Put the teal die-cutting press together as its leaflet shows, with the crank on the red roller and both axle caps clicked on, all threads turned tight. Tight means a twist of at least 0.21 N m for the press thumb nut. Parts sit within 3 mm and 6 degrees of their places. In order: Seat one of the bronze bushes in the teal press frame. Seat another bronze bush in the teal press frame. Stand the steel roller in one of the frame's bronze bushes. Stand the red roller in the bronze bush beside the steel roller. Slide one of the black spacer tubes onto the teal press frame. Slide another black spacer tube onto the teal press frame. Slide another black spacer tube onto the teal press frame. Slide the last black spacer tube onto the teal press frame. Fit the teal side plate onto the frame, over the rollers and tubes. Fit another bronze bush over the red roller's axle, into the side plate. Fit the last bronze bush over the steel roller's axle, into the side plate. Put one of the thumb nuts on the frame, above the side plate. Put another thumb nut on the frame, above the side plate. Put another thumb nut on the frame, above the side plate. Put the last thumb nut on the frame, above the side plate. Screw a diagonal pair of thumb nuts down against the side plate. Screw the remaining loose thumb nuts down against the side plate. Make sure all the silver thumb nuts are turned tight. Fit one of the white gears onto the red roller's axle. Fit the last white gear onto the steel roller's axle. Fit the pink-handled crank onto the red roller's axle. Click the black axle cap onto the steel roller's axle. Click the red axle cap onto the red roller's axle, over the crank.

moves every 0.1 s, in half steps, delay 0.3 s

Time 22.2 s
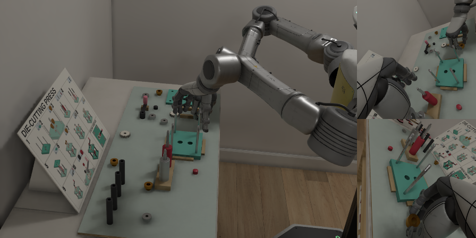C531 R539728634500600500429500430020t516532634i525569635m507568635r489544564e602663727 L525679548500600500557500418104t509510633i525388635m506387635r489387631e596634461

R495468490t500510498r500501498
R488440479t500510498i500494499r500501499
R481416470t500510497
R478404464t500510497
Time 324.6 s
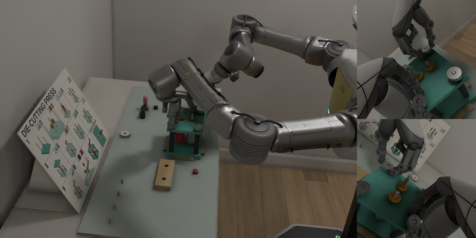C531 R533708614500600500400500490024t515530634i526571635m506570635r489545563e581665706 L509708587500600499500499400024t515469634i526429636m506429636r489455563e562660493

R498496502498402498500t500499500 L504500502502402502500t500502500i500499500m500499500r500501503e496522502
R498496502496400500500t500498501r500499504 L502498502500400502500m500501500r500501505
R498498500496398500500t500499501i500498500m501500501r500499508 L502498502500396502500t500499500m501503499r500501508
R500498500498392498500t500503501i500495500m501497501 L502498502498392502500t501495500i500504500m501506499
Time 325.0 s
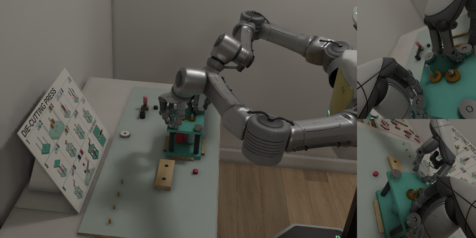C531 R534709615501600502433502426027t515530633i526574635m506573635r489545563e588662714 L510708588501600499566498425030t515472634i525426635m506425636r489455563e565658489

R502496498498404498500t501504500i500495500m501496500 L502500502498404502500t501496500i500506500m500505500r500500503
R504496496498478498500t501505500i499499500m500498500r500500501 L502498502498480502500t501496500m500505500e492496521
R504498500500562498500t501505500m500501500 L504498500498562502500t500499500i500501500m499500500
R506496501502600500500t500503499i499496499m500498499 L508496497498600502500t501492498i500502499m500502499r500500499
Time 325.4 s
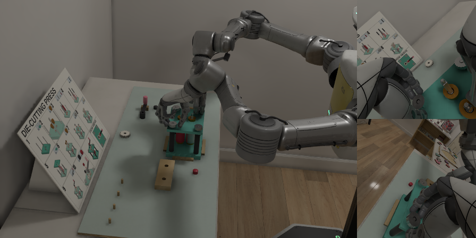C531 R533708615500600501502501400025t515530634i526573636m507572636r489544571e582665707 L510708588501600501600499491025t515469634i525429636m507429635r489457571e559659500

R508496497500604502500t500508498i499491498m500494498r500500498 L504498498500604500500t501486496i499505498m500505498r500500497
R506498495498604502500t501513496i499487497m499490497r500500497e509522515 L500500498502604500500t501485495i499509497m500509496
R504498498498604502500t501515495m499490497r500500497 L500498498502604500500t501487496i499509497r500500497
R502498498498604502500t501517495r500500497 L500498498502604500500t501486496i499510498m500509497r500500497
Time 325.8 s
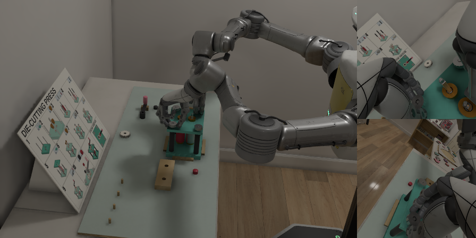C531 R533708615501600501462502407022t516533634i526572636m507571636r489544571e588660714 L510708588500600499588499452022t516467634i526430636m506429636r489457571e564659491

R504496498498604502500t501516495r500500497 L500496498502602498500t501486496r500500497
R502496498500606502500t500509498i499495499m500496499r500500499 L500496500502604498500t500492498i499505499m500505499r500500499
R502498498502610502500t500501500i500499500m500499500r500500502 L500498502502610498500t500499500i500500499m500501500r500500502
R502496498502570502500t500499500i500501500m500501500 L502498502502572500500t500501500i500499499m500499499
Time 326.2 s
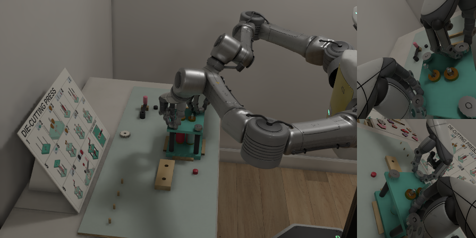C531 R534709615501600500409501459019t516534634i527570636m506569635r489544567e584665709 L509708587500600498531499405020t516466633i526431636m507430635r489456567e563660491

R502496498502484502500m500501500 L502498502500486500500m500499499e503496494
R504496500502420502500i500502500m500502500 L504496502498418500500t500500499i500499500
R504496502500400502500t500501500i500502500 L506496501500398500500t500501500i499499500m500498500
R502498504498400500500t500498500i500504500m500504500e546500560 L506498501502400500500t500501500i499499500e526460457
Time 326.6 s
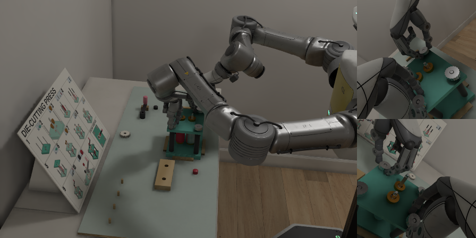C531 R533708615500600499401501514023t515530635i527570636m506569636r489544568e578665701 L509708587499600500475500403023t515468634i526430635m507429635r489457568e560664498

R498500502498400500500m500503499 L504500502502402502500t500501500e516476476
R498498502496400500500 L504498502500402502500i500498500e501514494
R500496502496398498500i499500500r500500501 L504498502500398502500i500499500
R498496502498396498500t500502500i499498500r500500503 L502498502500394502500t500501500i500501500r500500503
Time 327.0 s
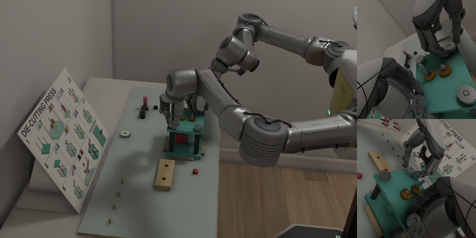C531 R534709615500600501416501446027t515530635i527573636m506573636r489544568e587664713 L509708587501600499546498411026t515470634i526428635m507427635r489456568e565656489

R498496498498392500500t501506500i499494500m501496501 L502500502500390502500t500498500i500504500m500503500
R500496498498392500500i500493500m501493501 L502500502500390502500t500497501i500504500m500504500
R504496498498454498500t501505500i500498499m500495500 L502498502498454502500i500505500m500504500r500500501
R504496498498542498500t500501499i499496499m500499499 L502498500496542502500t500497500i500499500m500499500
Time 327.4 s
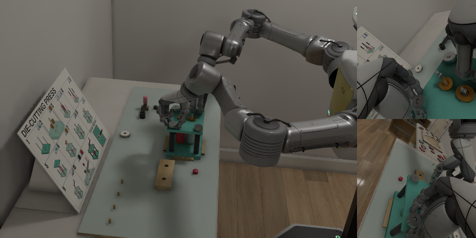C531 R533709616500600501477501403028t515530635i526574636m506574635r489544570e585664711 L510708588502600500594499467027t515470634i526428635m507427635r489457570e561659495

R506496499502594500500t501509497i499493498m500497498r500500499 L506498497498592500500t500495498i500501499m500501499e525504441
R506496499500604500500t501514495i498489497m500493497r500500497 L506496495500604500500t501489496i499504498m500504498r500500497
R504498498498604500500t502518495i498488497m499491497 L500498498502606500500t501485495i498510497m500509497
R504498498498602502500t501517495r500500497 L500498500502604500500t501488496i498511497m500510496r500500497
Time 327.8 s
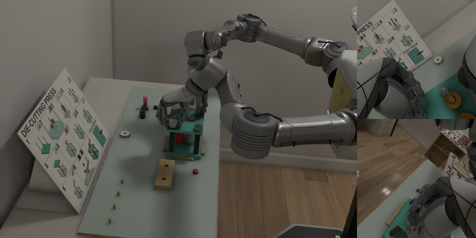C531 R533709615500600501486501401022t516533634i526572636m507571636r489544571e586662712 L510708588501600499597499476023t515469634i526430636m507429635r489457571e562660494

R504496498498602502500t501517495r500500497 L500496498502602500500t500487497m500509497r500500497
R502498498498604502500t501517495r500500497 L500496498502602500500t500487496i499509498r500500497
R502498498500606502500t501512497i499493498m500495498 L500496500502604500500t500491498i499506499m500505499r500500498
R502498496502608502500t500504499i500498499m500499499r500500501 L500496500502608498500t500497499i500501499m500501499r500500501
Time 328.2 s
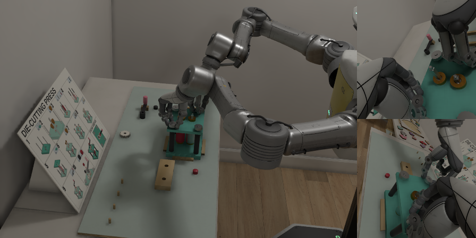C531 R534709615501600500422501437019t516534634i526570636m506569635r489544568e587661713 L510708587500600498554498416020t516466633i525431635m507430635r489457568e564659489

R500496498502590502500t500500499i500501500m500501500r500500502 L500496502502592498500t500500499i500499500m500499500r500500502
R500496498502512502500t500500499 L502498502502514498500t500501500r500500502
R502498500502434502500t500501499i500502500m500501500e531504547 L504496502500434498500i499499500m500499500e520478456
R504496502500400502500t500501500i500502500m500502500 L506496501498398500500t500501500m500498500
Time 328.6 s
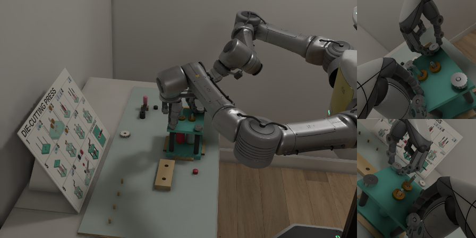C531 R534709615500600499400501509021t516533634i527570636m506570635r489544566e577662700 L509708587499600499481499402022t516467634i526430635m507429635r489457566e559665500

R502496504500396500500t500499500i500504500m500504500 L506496501500394502500
R500498502498398500500t500498500i500504500m500504500 L504498502502398502500
R498498502496400500500t500497500r500500501 L504500502502402502500e503510492
R498498502496400500500i499500500m501500500r500500502 L502500502502402502500t500499500
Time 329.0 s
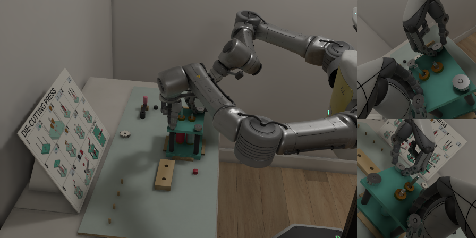C531 R534708615500600501406501466024t515531634i526572636m506572635r489544567e585662710 L509708587500600498525498403025t515469633i525428635m507427635r489457568e564658490

R498496502498398500500r500500503 L502500502500398502500m500501500
R498496500498396500500t500503500i500495500m500497500r500500503 L502498502500394502500t500500501i501502500m500503500r500500504
R500496498498390498500t501504500i500494499m500495500 L502498502498390502500t500498501i500499500m500504500
R502496496498428498500i500498499m500495500 L502498502498430502500i500499500m500499500
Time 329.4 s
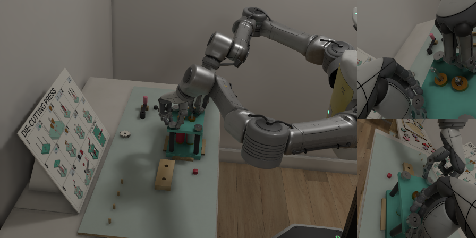C531 R533709615500600501454501411030t515529634i526575636m507575635r489544569e588660713 L510708587501600500583499444025t515469633i525428635m507427635r489456568e563659491

R504496496498516498500t500503500m500499500 L502498502498516502500t501496500m500499500
R504498500502584500500t500503500m500501500 L504498500498582500500t500497499i500501500m500502500
R506496499500604500500t500502499i499498500m500498499 L504498496498604500500t501490497i500505499m500506498r500500498
R506498497498602500500t500507498i499494499m500493498r500500498 L500498496500604500500t501485495i499508498m500509497r500500497
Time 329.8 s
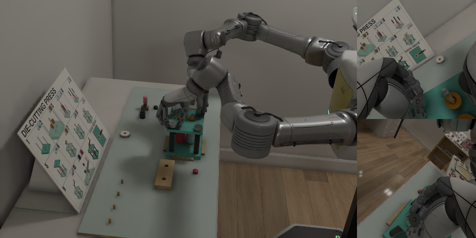C531 R533709615500600500509500400023t515532634i526572635m507570635r489544571e584663709 L509708588501600501600499498025t515469635i525428635m507428635r489457572e560660498

R504500498498602502500t501514496i499492499m500491497r500500497e503524506 L498498498502604500500t501485495i499508498m499510496r500500497e512494477
R504498498498604502500t501515495i499492498r500500497 L498498498502602500500t501486496r500500497
R504498498498604502500t501515495m499492497r500500497 L498498498502602500500t501485496r500500497
R502498496500602502500t501515495m499491497r500500497 L498496498502600500500t501485496i499505499r500500497
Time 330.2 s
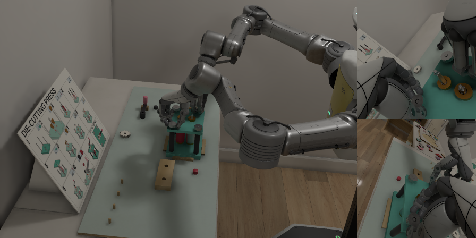C531 R533708615501600501440501420021t516533634i525571635m507570635r489544570e588660714 L510708588501600498572498431021t516466634i525430635m507429635r489456569e565660489

R500498496500570502500t501514496i499492498r500500497 L500496500504570500500t501485495r500500497
Rt501515495m500492497r500500497 L500496502504532498500t501485495r500499497
R502496500502506502500t501516496i499494499m500494498r500501497 Lt501485495i499506498r500499497
Rt501517495r500501497 Lt501485495r500499497
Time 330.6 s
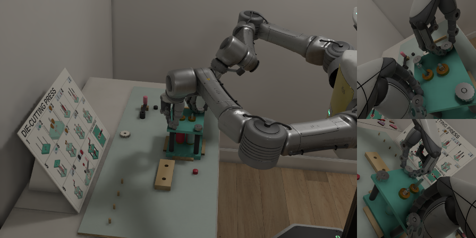C531 R534708615500600499402500481019t516533633i525570635m506569635r489544566e582663707 L510708587499600499509499400021t516466634i525430635m506429635r489456566e562663493

Rt501517495r500501497 Lt500485495
R500498500500502500500t501514496i499495498m500494498 L500496502500502502500t500487496i499504499m500507498r500499499
R500498498500538500500t500506498i500498499m500497499r500500501 L500496502500536502500t500495499i500502500m500503499
R502498498500576500500t500499500i500501500m500501500 L500496502500576500500t500501500i500499500m500499500r500500501
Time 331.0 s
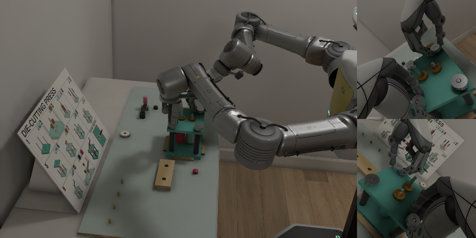C531 R534708615499600500401499487020t516533634i525570635m506568635r489545562e581663706 L510708587500600500502500400020t516466634i525431635m506429635r489455562e562663494

R500498498500532500500e483492469 L498498502500534498500r500501501
R502498498502450500500i500501500m500501500 L500498504500452500500e515480468
R506496501500404500500t500501500i500502500m500501500 L506496501498404500500t500500499i500499500m500498500
R504496504498396500500t500500499i500503500m500503500 L508494501500394500500t500501500
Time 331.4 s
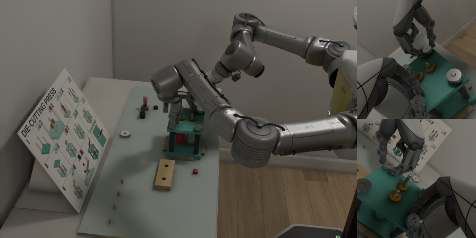C531 R533708614500600499402500517022t515531634i526570635m506570636r489545563e577662699 L509708587500600500472500404023t515469634i526430635m506429635r489455562e559666500

R500498504498396500500t500498499m500503499 L504498502500396502500m500499500
R498498502498396500500t500498500 L504500502500398502500e506514483
R498498502496396500500m500501500 L504500502502398502500t500502500r500501503
R498498502496398500500r500499504 L502500502502396504500r500501505
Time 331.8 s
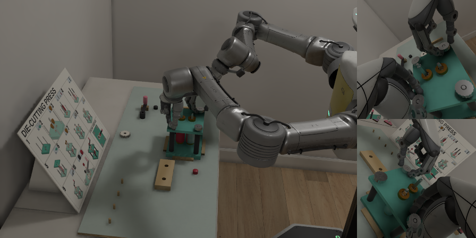C531 R534708615501600501411501454026t515530634i526573635m506572636r489545563e586663712 L509708587501600499537498407026t515469634i526428635m506427635r489455562e565657489

R500496500498396500500i500498500m500499500r500498509 L502498504500396502500t500499500i500499500m501502500r500501509
R500496498498392500500t501504500i500495500m500495500 L502498504498392502500t500497500m501504500
R502496498498416498500 L502498502498416502500m501504500r500500504
R504496498498496498500i500501500m500495500 L502498502498496502500t500497500i500499500m500499500
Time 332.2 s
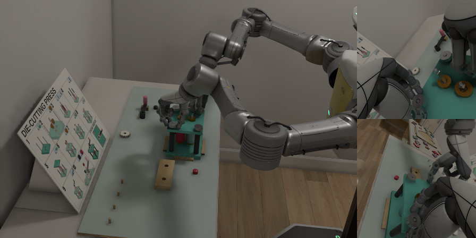C531 R533709615500600501467501405029t515529634i525574635m506574635r489544565e586661712 L510708587501600500591499458028t515471634i526428635m506427635r489457566e562661493

R504498500500572498500t500503501i500501500m501500500 L504498500498572500500t500501500m500501499e518500458
R506496499500602500500t500502499i499496499m500499499r500500499 L506496497498602500500t500494499i499503500m500503499r500500499
R508496497500604500500t500508498i499491498m500495498r500501497 L502496496500606500500t501488497i499506499m500508498r500500497
R506498497498604500500t501514495i499490497m499491496r500500497e505522508 L498498498502604500500t501485496i499508499m499510497
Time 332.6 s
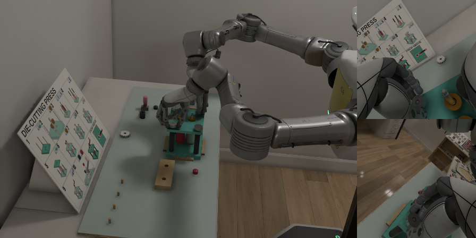C531 R533709615500600500496500400023t515532634i526573636m506569636r489543572e585662711 L510709588501600500599499486026t515469634i526426635m507428635r489457572e561661496

R504500498498604502500t501516495m500491497r500500497 L498498500502604500500t501487496i499506498r500500497
R504498498498604502500t501516495i499492498r500500497 L500498500502602500500t501486496i499506499m500509497r500500497
R504498496500604502500t501515496m500493498r500500497 L500498500502604500500t501486496r500500497
R504498496500606502500t500507498i499496499m500497499r500500499 L500498500502606498500t500493498i500502500m500504499r500500499
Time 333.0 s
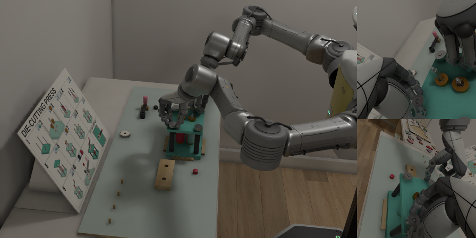C531 R533709615501600500428501431020t516533634i526570635m506569635r489543569e587663713 L510708587501600498561498421020t516466633i525430635m506430635r489457569e565660489

R502498496502608502500t500499500i500500499m499500500r500500502 L500498502502610498500t500500499i500500499m499500500r500500502
R502498496502554502500i500501500m500501500 L502498504502556498500t500501500i500499500m499499500
R502498498502466502500 L502498502500468498500i500499500
R504496500502410500500t500501500i500502501m500502500e543504566 L504496502498410500500t500499500i500499500m500498500e526470441
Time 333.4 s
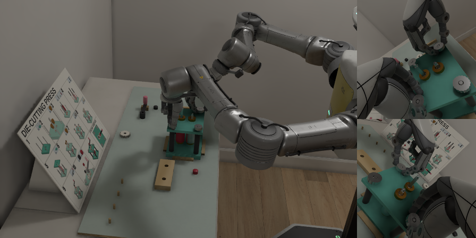C531 R534708615500600499400500501021t516532634i526570635m507569635r489543566e578663701 L509708587499600499490499401021t516467634i525430635m506430636r489457566e559665499

R504496504500396502500t500500499i500502500 L506496501500396502500t500501500i500499500
R502498502498396500500i500501500m500502500 L506496501502398502500
R500498502498398500500m500501499 L504500502502400502500m500499500e508504483
R498498502496400500500 L504500502502400502500
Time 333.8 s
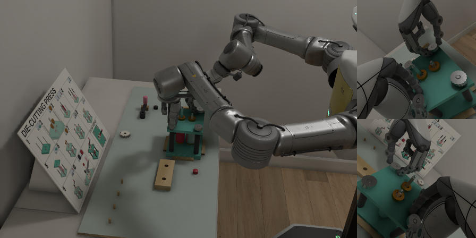C531 R534708615501600501403501475024t515530634i526572635m506571635r489544568e584664709 L509708587500600498515498401025t515469634i525428635m506428635r489457568e563660491

R498498502496400500500 L504500502502398502500i500501500
R498496502498400498500t500498501i499499500m501500501r500500503 L502498504500398502500t500501501m501502500r500500503
R500496500498394498500t500502501i499495500m501497501 L500498504498394502500t500497501i500504500m501505500
R502496498498398498500t501506501i499500500 L500500502498400500500i500504500m501505500
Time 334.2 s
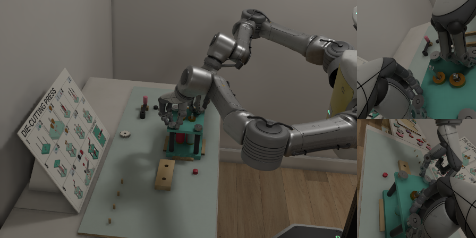C531 R533709615500600501446501416026t515530633i526572635m506572634r489544568e588662714 L510708587501600500578499437026t515469634i525427635m506427635r489457568e564661490

R504496498498470498500t501504500m499500500 L502498502498470502500t501495500i500504500m500500499
R504498500500556500500t501504500m500501499 L504498500496554502500t500495499i500501500m500502499
R506496499502598500500t500503499i500496499m500497499 L506496497498598500500t501488496i500503499m500505498r500500498
R508496497500604500500t501509497i500492498m500494498r500500498 L504498496500606500500t502483494i499506498m500509497r500500497
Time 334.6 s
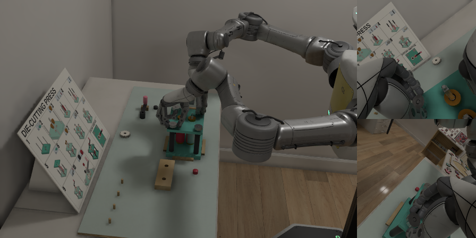C531 R533709615500600500512500401023t515532634i525572636m507570636r489544571e582665707 L509708588501600501600499501023t515469635i526430635m507430636r489457571e559661500

R504498496498604502500t501515495i499490497m499490497r500500497e511512515 L500498496502604500500t501484495i499508497m500511496r500500497e519494464
R504498498498604502500t501516495i499491498r500500497 L498498498502602500500t501486495r500500497
R504496498498604502500t501516495r500500497 L498496498502602500500t501486495r500500497
R502498496498602502500t501516495r500500497 L498496498502604500500t501485495r500500497
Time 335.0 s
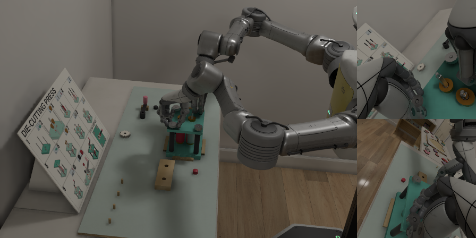C531 R533709615501600501447502415021t516534634i526571635m507570635r489544570e588661714 L510708588501600499579499438020t516465634i526431635m507429636r489457569e564661489

R502498496500604502500t501509498i499495499m500495499r500500499 L500496500502606498500t501490498i499504499m499506498r500500499
R502498496502610502500t500502500i500500499m500499500r500500501 L500496502502610498500t500498500i500501500m500501500r500500501
R500496496502578502500t500499500i500501500m500501500r500500502 L500496502502580498500t500501500i500499500m500499500r500500502
R502496498502494502500 L500496502500494500500
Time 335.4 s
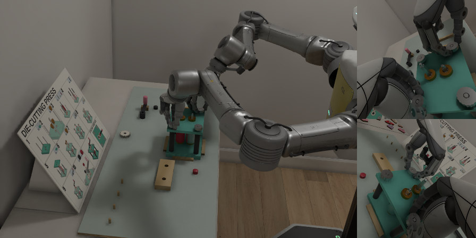C531 R534709615501600499403501475019t516534634i526570635m506569635r489544566e582664706 L509708587499600499515499401020t516466634i526431635m507430635r489457565e562663494

R504498500502424502500t500501499i500502500m500502499 L504496502498422500500t500501500i500499500m500499500e523476448
R504496504500398502500t500501499i500502500m500502500 L508496501500398500500m500498500
R502496504498394500500m500502500 L506496501502396500500t500502500i499498500m500497500
R498498502498396500500m500501500 L504500502502398500500e514496475
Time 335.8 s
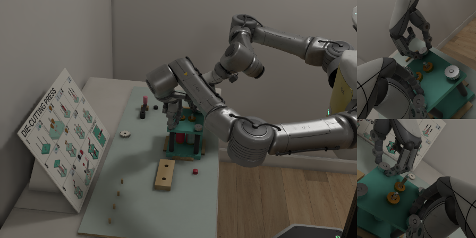C531 R533709614500600500400500500024t515530634i526571635m506570635r489544568e580664704 L509708587500600499490499400024t515468634i526429635m507429635r489457567e561663495

R498498502498398500500 L502500502500398502500t500502500i500499500m500499500r500500501e500522496
R498498500498396500500i500499500 L502500502500396502500t500502500r500500502
R498496500498396500500t500498501i500500501m501500501r500500503 L502498504500396502500t500499500i500499500m500501500r500500504
R500496500498394498500t500502501i500497501m501497501 L502498504498394502500t501496500i500503500m500505500
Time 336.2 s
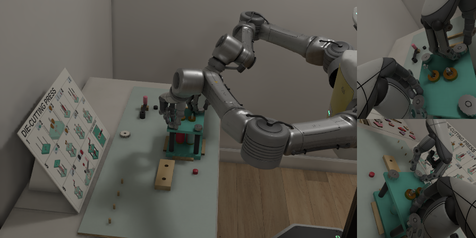C531 R534709615500600501428501431025t515531634i526573635m506572635r489544568e588663714 L510708587501600499561498421028t515470634i526427635m507426636r489457567e565661489

R500496498498394498500i500495500m501496500 L502498502498392502500i500504500m500505500
R502496498496454498500t501505500i499498499m500494499r500500501 L500498502498452502500t501496500m500506500e484496540
R504498498498542498500t500501499i499496499m500498499 L502498500496542502500t500501500i499500500m500502499
R506496499502594500500t501508498i499493499m500497499r500500499 L506496497498594500500t501492498i499502499m500503498r500500499
